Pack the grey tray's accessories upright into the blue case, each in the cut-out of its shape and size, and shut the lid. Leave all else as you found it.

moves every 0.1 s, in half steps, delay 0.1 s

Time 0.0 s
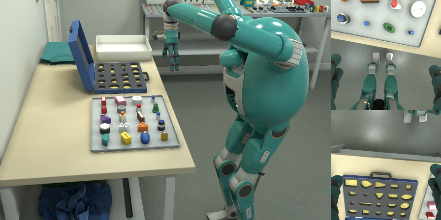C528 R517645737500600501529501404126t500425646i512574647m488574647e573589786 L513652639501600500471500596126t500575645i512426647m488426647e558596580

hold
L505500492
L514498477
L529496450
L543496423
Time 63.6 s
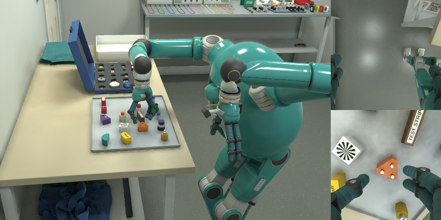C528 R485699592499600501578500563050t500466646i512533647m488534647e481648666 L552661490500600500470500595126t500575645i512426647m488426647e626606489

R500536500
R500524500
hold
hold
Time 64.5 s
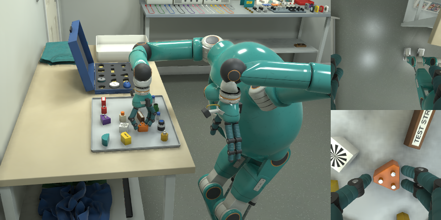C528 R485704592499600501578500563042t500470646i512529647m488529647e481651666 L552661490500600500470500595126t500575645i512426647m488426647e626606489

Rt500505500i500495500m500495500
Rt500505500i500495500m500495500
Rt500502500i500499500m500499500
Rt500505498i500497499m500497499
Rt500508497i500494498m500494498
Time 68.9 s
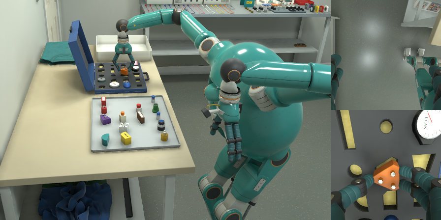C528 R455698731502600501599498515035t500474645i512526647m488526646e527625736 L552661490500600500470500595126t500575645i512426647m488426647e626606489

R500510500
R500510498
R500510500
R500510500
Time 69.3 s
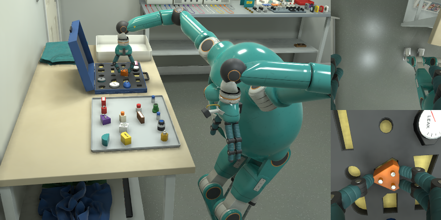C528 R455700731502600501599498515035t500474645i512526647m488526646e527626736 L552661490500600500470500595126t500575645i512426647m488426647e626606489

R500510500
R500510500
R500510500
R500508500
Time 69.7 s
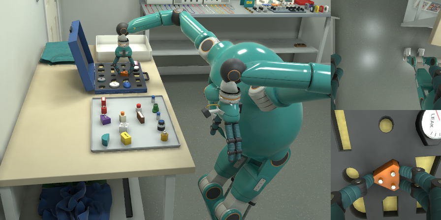C528 R455702731502600501599498515035t500474645i512526647m488526646e526626736 L552661490500600500470500595126t500575645i512426647m488426647e626606489

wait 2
Rt500507499i500494499m500495499
Rt500502500i500498500m500498500
Rt500499500i500501500m500501500
Rt500498500i500502500m500502500
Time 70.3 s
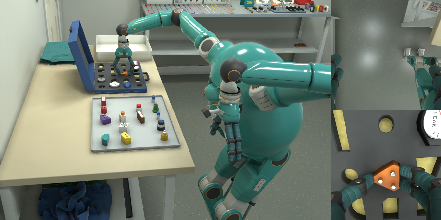C528 R455703731502600501599498515036t500474646i512527647m488527647e526626736 L552661490500600500470500595126t500575645i512426647m488426647e626606489

Rt500497500i500503500m500503500
Rt500496500i500504500m500504500
Rt500496500m500503500
Rt500496500
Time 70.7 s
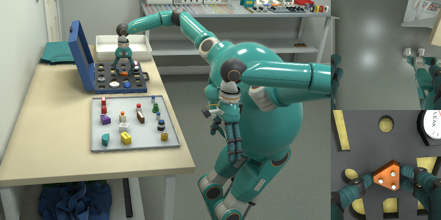C528 R455703731502600501599498515042t500471646i512530647m488530647e526626736 L552661490500600500470500595126t500575645i512426647m488426647e626606489

hold
hold
R500498500
R500484500
R500468494500498502500
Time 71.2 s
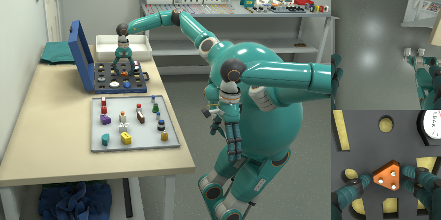C528 R455702731502600501599498515047t500468646i512532647m488531647e526626736 L552661490500600500470500595126t500575645i512426647m488426647e626606489

R498454468500490502500
R494450438500476500500
R492462410502446498500
R491480392502418498500
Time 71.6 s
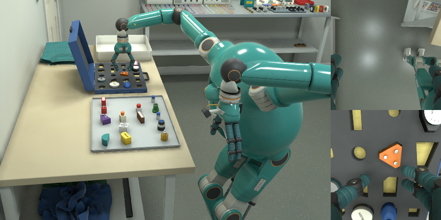C528 R454693722501600502596499528047t500468646i512532647m488531647e527625736 L552660490500600500470500595126t500575645i512426647m488426647e626606489

R490492388500404500500e463518484
R491498390500400500500e456520479
R491498392500398500500e452526475
R491502392500398498500e448530469
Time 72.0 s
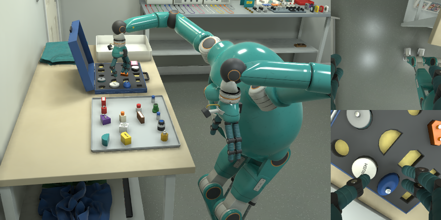C528 R452692698500600503554497584047t500468646i512532647m488531647e519629733 L552661490500600500470500595126t500575645i512426647m488426647e626606489

R491500392500396500500
R491502394500396500500
R491502394500398500500
R489500395500398500500
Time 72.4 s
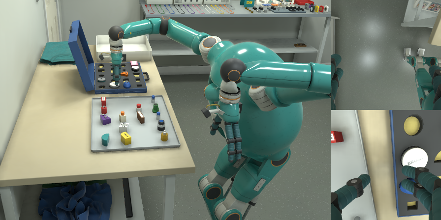C528 R450692675499600503479497598047t500468646i512532647m488531647e507635725 L552661490500600500470500595126t500575645i512426647m488426647e626606489

R491500394500398498500
R491500394500398498500
R491500394500396500500e451514429
R491502394500396500500
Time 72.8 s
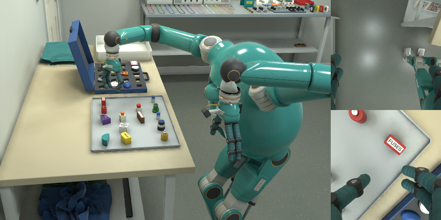C528 R448691652499600502417498556047t500468646i512532647m488531647e495641712 L552661490500600500470500595126t500575645i512426647m488426647e626606489

R491500392500398498500
R491502392500398498500
R491500390500402498500
R491502392500412500500
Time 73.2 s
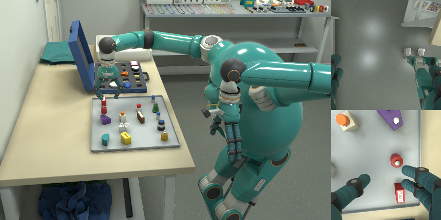C528 R446692626500600502403500475047t500468646i512532647m488531647e484644688 L552661490500600500470500595126t500575645i512426647m488426647e626606489

R491502402498436500500
R493506420498462500500
R495514448500484500500
R498518472
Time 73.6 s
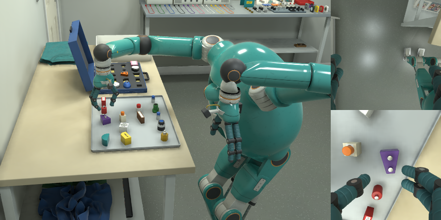C528 R444693609500600501416501445047t500468646i512532647m488531647e482645674 L552661490500600500470500595126t500575645i512426647m488426647e626606489

R499512490
R500506498
hold
hold
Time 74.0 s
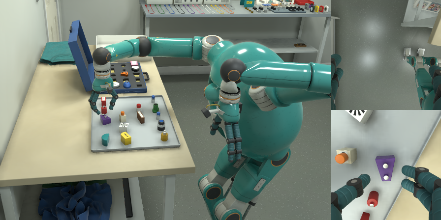C528 R444695607500600502416501445047t500468646i512532647m488531647e481646671 L552661490500600500470500595126t500575645i512426647m488426647e626606489

R500508500500498500500
R500520500
R500534500
R500540500498500500500
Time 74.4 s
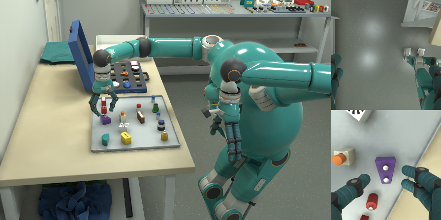C528 R444699607500600502417501444047t500468646i512532647m488531647e481648671 L552661490500600500470500595126t500575645i512426647m488426647e626606489

R500536502
R500524502
R500510500
hold
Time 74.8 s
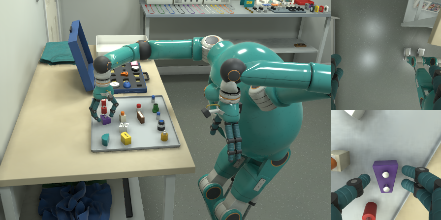C528 R444704608500600501417501444047t500468646i512532647m488531647e482651672 L552661490500600500470500595126t500575645i512426647m488426647e626606489

hold
R500500500
Rt500504500i500495500m500496500
Rt500505500i500494500m500495500
Rt500505500m500495500
Rt500505500i500494500m500495500
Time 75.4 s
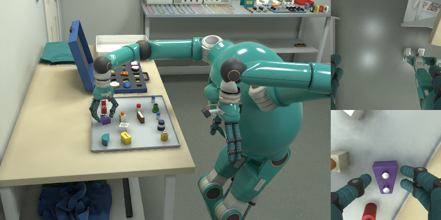C528 R444704607500600501417500444039t500471646i512527647m488528647e482651672 L552661490500600500470500595126t500575645i512426647m488426647e626606489

Rt500505500i500494500m500495500
Rt500505500i500494500m500495500
Rt500505500i500494500m500495500
Rt500501500i500499500m500495500
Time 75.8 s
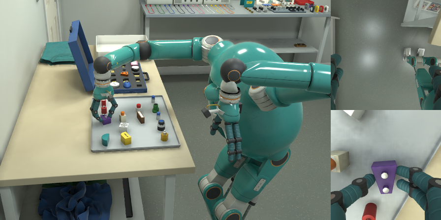C528 R444704607500600501417500444029t500476646i512522647m488522647e482651672 L552661490500600500470500595126t500575645i512426647m488426647e626606489

Rm500495500
Rt500500499m500495500
Ri500499499m500495500
Rt500504499i500496499m500498499
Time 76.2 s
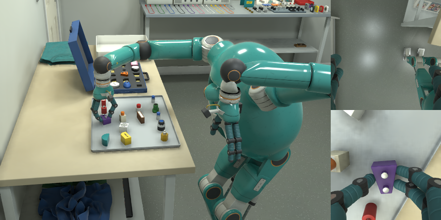C528 R444704607500600501417500444027t500476646i512523647m488518647e482651672 L552661490500600500470500595126t500575645i512426647m488426647e626606489

Rt500508498i500494498m500497498
Rt500512497i500492498m500495498
Rm500494498
Rt500509497i500492498
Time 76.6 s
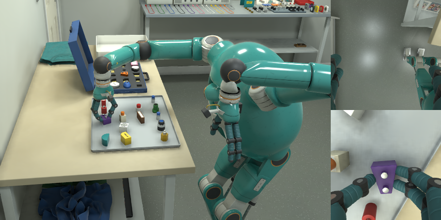C528 R444704607500600501417500444025t500477645i512522647m488518646e482651672 L552661490500600500470500595126t500575645i512426647m488426647e626606489

hold
hold
R500484500
R500464504500502500500
R506442524500510500500
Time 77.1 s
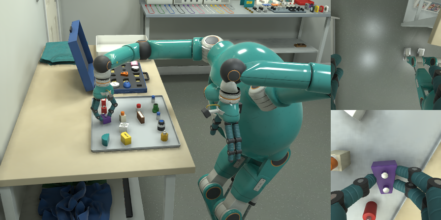C528 R444702607500600501417500445025t500478645i512522647m488518647e482650672 L552661490500600500470500595126t500575645i512426647m488426647e626606489

R511430551500524500500
R517436581502550500500
R523454605502578498500
R526474615502596498500
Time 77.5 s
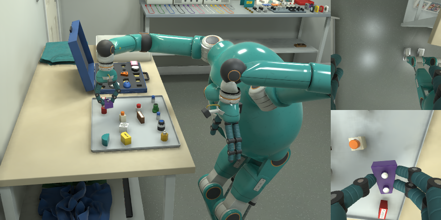C528 R448688624500600501403500478025t500478645i512522647m488518647e484643687 L552661490500600500470500595126t500575645i512426647m488426647e626606489

R526484617502602498500
R526492617502604498500
R526496617502606498500
R526498615502606498500e562472592
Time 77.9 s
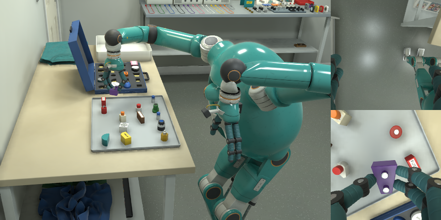C528 R453686649501600501414500552025t500478645i512522647m488518647e494640710 L552661490500600500470500595126t500575645i512426647m488426647e626606489

R524500615502606498500e568464584
R524500617502606498500
R526500617502606500500
R526500617502606500500
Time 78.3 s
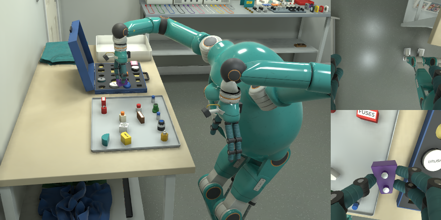C528 R458686671502600501467499594025t500478645i512522647m488518647e505634723 L552660490500600500470500595126t500575645i512426647m488426647e627606489

R526498615502604500500
R526498615502604500500
R526500615504604500500
R524500617504606500500
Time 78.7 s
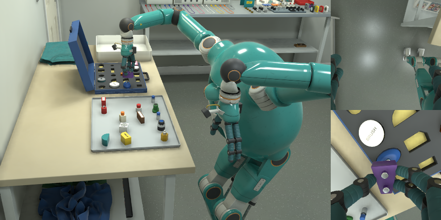C528 R465686699502600501552498585025t500478645i512522647m488518647e527622736 L552661490500600500470500595126t500575645i512426647m488426647e626606489

R524502617502604502500
R524508617502598502500e561466508
R524516613502586502500e548476505
R520530595502560500500
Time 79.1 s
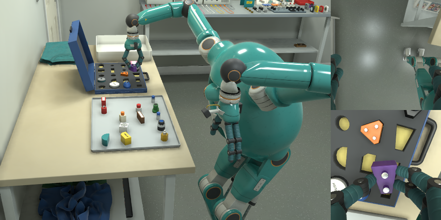C528 R470688723502600501596498529025t500478645i512522647m488518647e540615738 L552661490500600500470500595126t500575645i512426647m488426647e626606489

R515538571502534500500
R509542540502516500500
R503532518
R502518506
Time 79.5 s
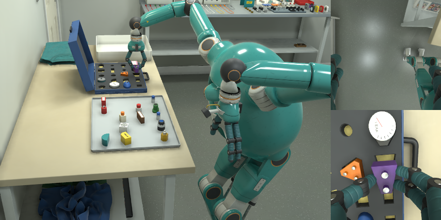C528 R472696734502600502599498513025t500478645i512522647m488518647e542614738 L552661490500600500470500595126t500575645i512426647m488426647e626606489

hold
hold
hold
R500502498
R500506498m500493498
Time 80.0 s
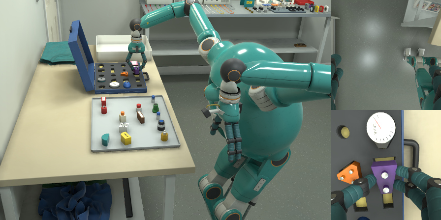C528 R472697734502600502599498513025t500478645i512522647m488518647e542614738 L552661490500600500470500595126t500575645i512426647m488426647e626606489

R500508500
R498508502
R498510502
R500510500
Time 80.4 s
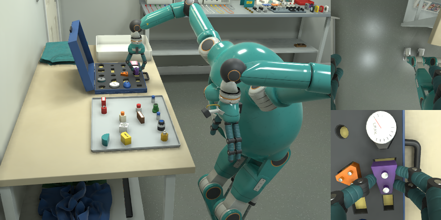C528 R472699734502600502599498513025t500478645i512522647m488517647e541614738 L552661490500600500470500595126t500575645i512426647m488426647e626606489

R500510500
R500510500
R500510500
R500510500
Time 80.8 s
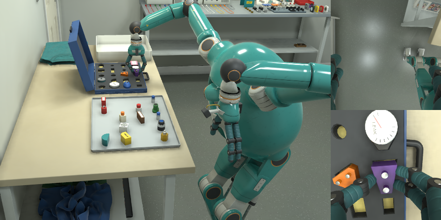C528 R472701734502600502599498513025t500478645i512522647m488517647e540615738 L552661490500600500470500595126t500575645i512426647m488426647e626606489

R500510500
R500510500
R500508500
hold
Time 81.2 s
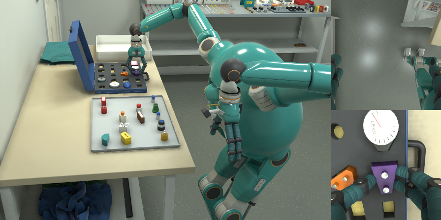C528 R472703734502600502599498513025t500478645i512522647m488517647e539615738 L552661490500600500470500595126t500575645i512426647m488426647e626606489

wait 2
Rt500504499i500496499m500496499
Rt500501500i500499500m500499500
Rt500499500i500502500m500502500
Rt500497500i500503500m500503500
Rt500496500i500504500m500504500
Rt500493500i500506500m500509500
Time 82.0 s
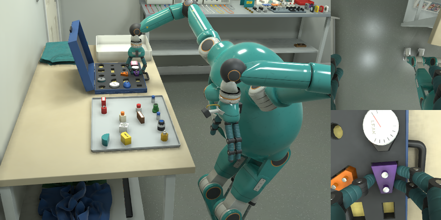C528 R472703734502600502599498513031t500474646i512525647m488520647e539615738 L552661490500600500470500595126t500575645i512426647m488426647e626606489

Rt500496500
hold
hold
Ri500500499
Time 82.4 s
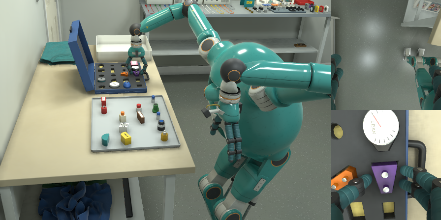C528 R472703734502600502599498513041t500470646i512529647m488528647e539615738 L552661490500600500470500595126t500575645i512426647m488426647e626606489

R500490498m500501500
R500476498
R499460480
R493450450
R487456419
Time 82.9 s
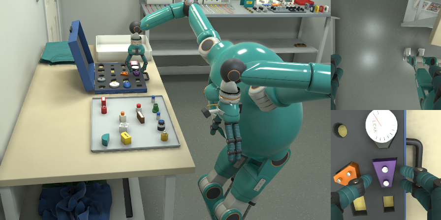C528 R472697731502600502599498513041t500470646i512529646m488529647e541614738 L552661490500600500470500595126t500575645i512426647m488426647e626606489

R485474391500502500500
R482488377500504500500
R479496373498504500500
R480500375498504500500
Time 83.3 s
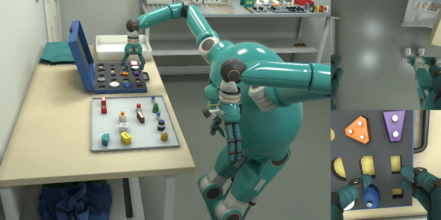C528 R468691708501600503599498512041t500470646i512529646m488529647e532620737 L552661490500600500470500595126t500575645i512426647m488426647e626606489

R482500375498504500500
R481500373500504500500e416554468
R481502373500506500500e411546452
R481502373e412544442
